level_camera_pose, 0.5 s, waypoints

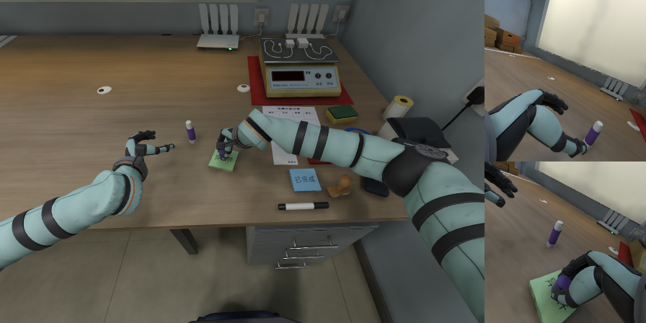R -54 464 393, -31 95 -10, -30 1 95, 18, tips 13 23 104, 18 53 105, 3 54 105. L -212 386 368, 52 41 75, 82 0 -57, 60, tips 12 -3 105, 18 -75 106, 4 -75 106. Camera 500, 1 79 61, 100 -1 0
R487616348469595490470501595018t500500500i500500500m500500500 L447597342552541575582500443060t500500500i500500500m500500500

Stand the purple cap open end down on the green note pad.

R487617348469595490470501595003t501513496i499492497m501495498
